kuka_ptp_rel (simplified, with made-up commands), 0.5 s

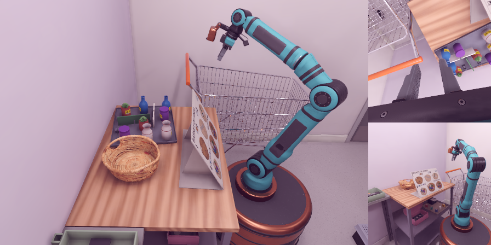R joints 22 -24 95 14 91 -35, 426 -91 1214, 36 11 -93, -27 96 1, 32. Base. Camera 50 1181 1692, 34 -74 -58, -90 -43 3

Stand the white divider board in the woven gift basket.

PTP_REL {A1 -14.21, A2 3.22, A3 2.61, A4 -9.54, A5 -7.28, A6 28.42}
